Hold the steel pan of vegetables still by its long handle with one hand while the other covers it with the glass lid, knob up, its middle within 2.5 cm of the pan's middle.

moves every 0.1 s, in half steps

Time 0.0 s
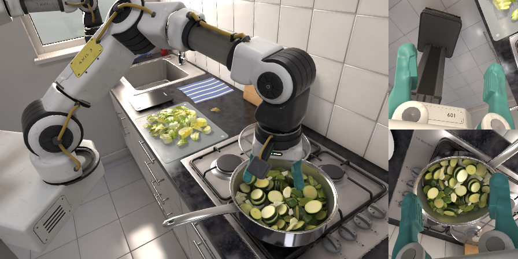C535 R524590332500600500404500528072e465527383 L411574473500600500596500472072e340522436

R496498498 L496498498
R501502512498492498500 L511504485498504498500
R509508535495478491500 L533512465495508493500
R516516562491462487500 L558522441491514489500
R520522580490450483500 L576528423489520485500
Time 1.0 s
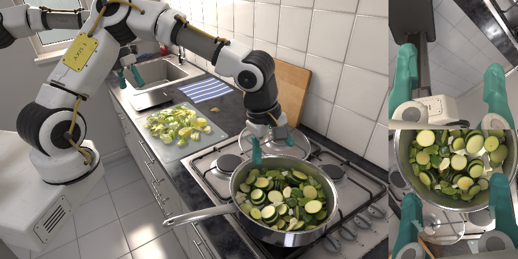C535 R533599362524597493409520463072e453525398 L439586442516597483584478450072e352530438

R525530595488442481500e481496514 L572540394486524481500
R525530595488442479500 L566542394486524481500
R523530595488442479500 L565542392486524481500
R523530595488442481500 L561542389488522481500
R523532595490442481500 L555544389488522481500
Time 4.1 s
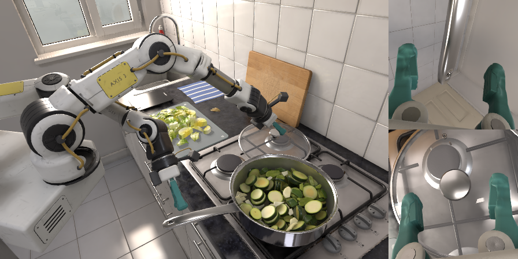C535 R557635438553577535548506413072e468547399 L477629351530571436522429433072e391572416

R517546514 L513538465
R513538511 L511530469
R509528509 L506522476
R505518507 L504516484
L501506492
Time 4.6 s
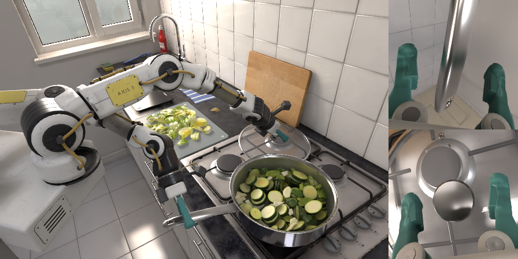C535 R560643440553577536549507413072e470559400 L480636345530571436522429433072e394578407

R498500500
L496498498
R496498498500500500460 L496498498500500500460
R496498498500500500460 L496498498500500500460
R496496498500500500460 L496498500500500500460
R498496498
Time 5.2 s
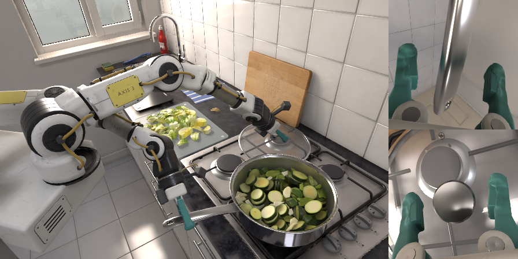C535 R560644441553577536549507413062e470560400 L480636344530571436522429433072e394578407

R496496498500500500460
R496498498500500500460 L496498498500500498460
L496498498500500498467
hold
L496496498500500500500
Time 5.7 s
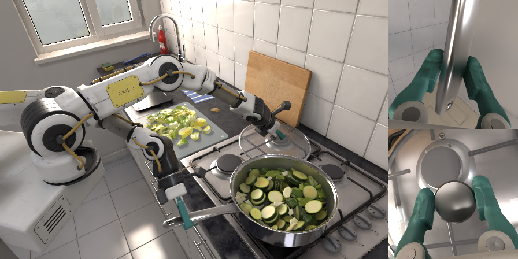C535 R561644441553577536549507413040e470560400 L480636344531570436522429433018e394578407

hold
hold
hold
R496476498
R496454498e496470498
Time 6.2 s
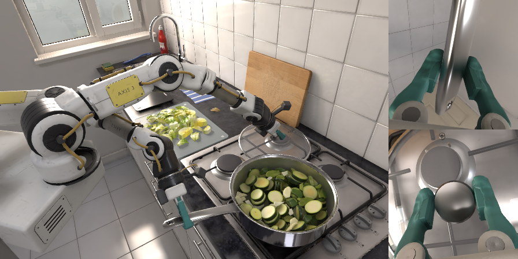C535 R560643440553577536549507413040e470559400 L480636344531570435523429434018e394578407

R498420500500500498500 L496496500
R494400495
R492386483498498498500
R491390467498496498500
R486416436498496498500
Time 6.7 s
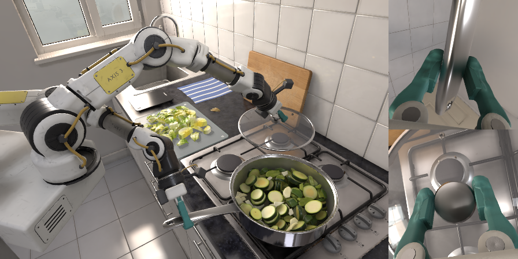C535 R559621438553577536550505414040e465542400 L480636344530570435523429434018e394578407

R481446406498498498500
R474472389498498498500
R473482383498496498500e506444416
R471488385498496498500e506456416
R473490385498498498500e501464424
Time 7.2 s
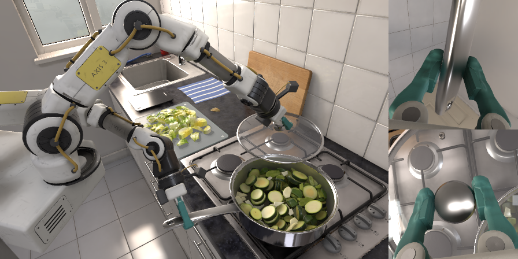C535 R554614411554576536553502415040e464526382 L480636344531570435523429434018e394578407

R471494385498498500500e498472434
R473496387498498500500
R475500403498498498500
R481502424498498498500
R488500457
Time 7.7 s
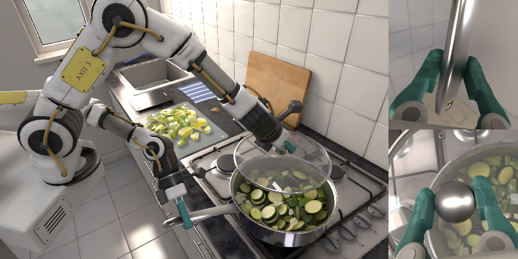C535 R548615386554576536555500416040e463520368 L480636344531570435523429434018e394578407

R494496481
hold
hold
hold
hold
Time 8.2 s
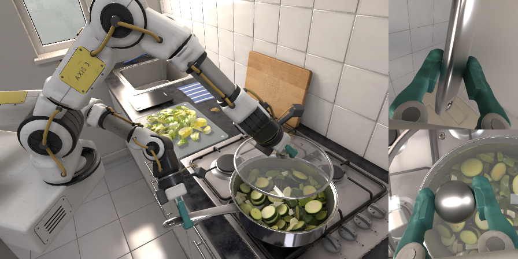C535 R548615384554576535555500416040e463520367 L480636344531570435523429434018e394578407

R494494499
hold
R494494499
hold
hold
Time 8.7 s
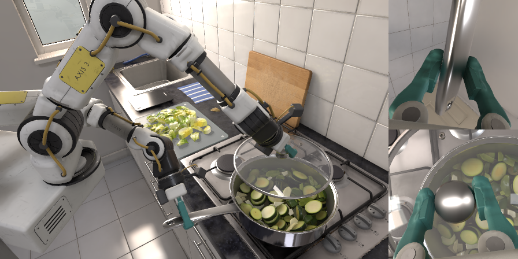C535 R548615384554576535555500416040e463520367 L480636344531570435523429434018e394578407

R492496481
R490496461
R487500445
R488504439
R489512447
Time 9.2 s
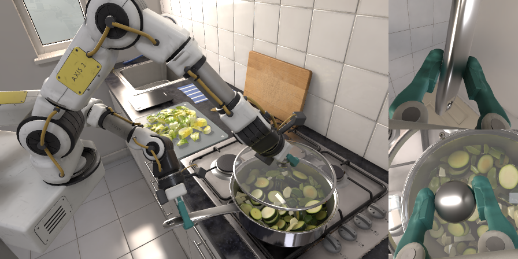C535 R546616375554576536555500416040e463520364 L480636344531570435523429434018e394578407

R490518461
R492522477
R493524489
R494520495
R494516497
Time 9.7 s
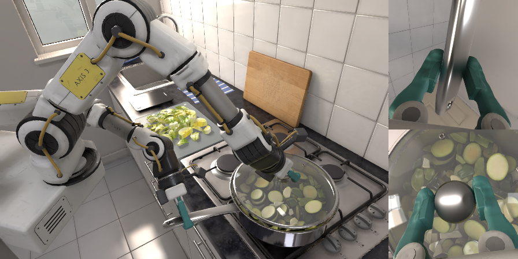C535 R546623370554576535555500416040e466523361 L480636344531570435523429434018e394578407

R494510499
R496508500
hold
hold
R496504498502500500532
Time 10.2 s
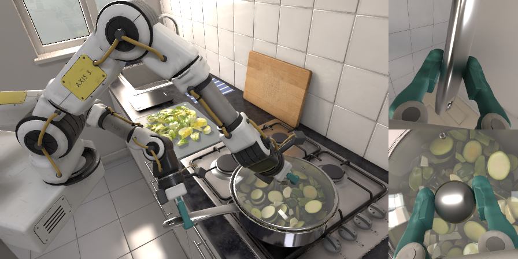C535 R545624370554576535555499416040e467524361 L480636344531570435523429434018e394578407

hold
hold
hold
hold
hold
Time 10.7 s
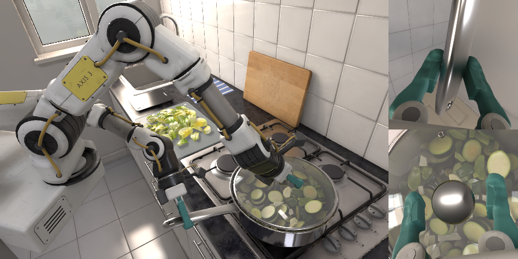C535 R546625370554576535555500416071e468525361 L480636344531570435523429434018e394578407

R494494499
R490480495
R487464493 L496496500502500500540
R481446488 L496496500502500500540
R477434486e460462494 L496496500502502498540
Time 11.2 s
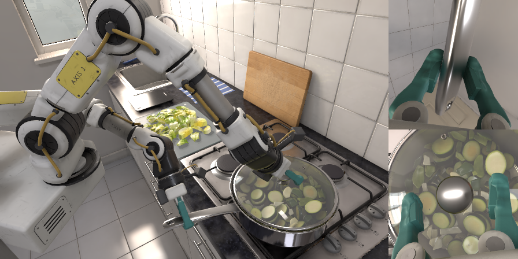C535 R543619368554576535555500416072e464520361 L480636344530570435523429434018e394578407

R477428486e456460496 L496496500502502498540
R477428484 L496498500502500500540
R479438488500500502500 L498498500500500500519
R485452491
R490472495
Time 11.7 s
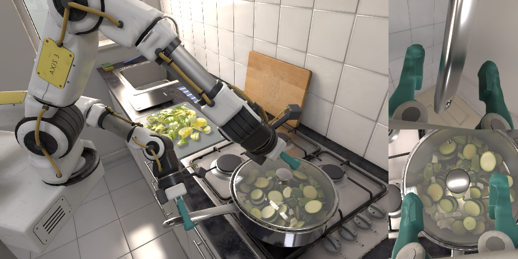C535 R538603365554576535554500416072e453511361 L480636344530570435522429433064e394578407

L496498502
L491488511
L488474523
L481462532e488464537
L476454540e486458543
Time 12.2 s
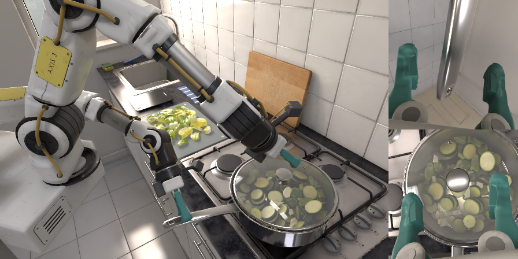C535 R538602365554576535555500416072e452510361 L478632348531570436522429433071e393574412

L476450544e482464544
L478452542e478470542
L481458534e479478534
L483466527
L489480515
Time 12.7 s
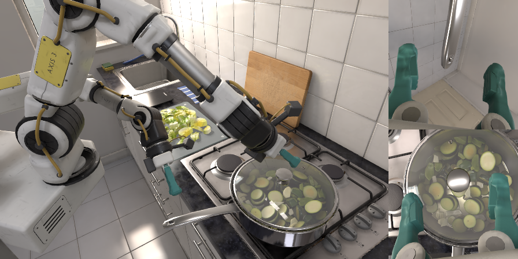C535 R538602365554576535555500416072e452511361 L474621358531570436522429433071e387567423

hold
hold
hold
hold
hold
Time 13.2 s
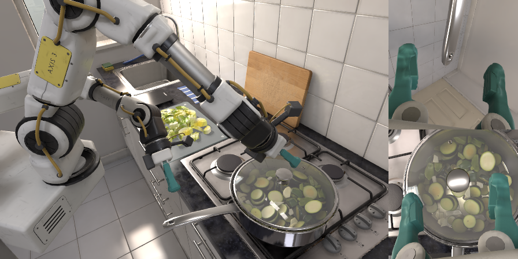C535 R538602365554576535555500416072e452511361 L473620359530570436522429433071e387566423

hold
hold
hold
hold
hold
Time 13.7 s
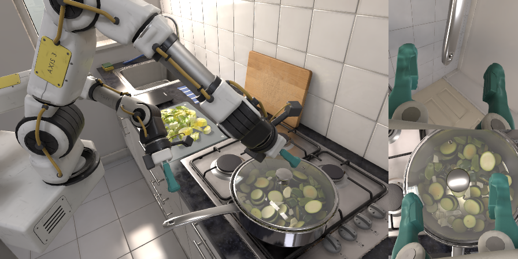C535 R538602365554576535555500416072e452511361 L473620359530570436522429433071e387566423

done
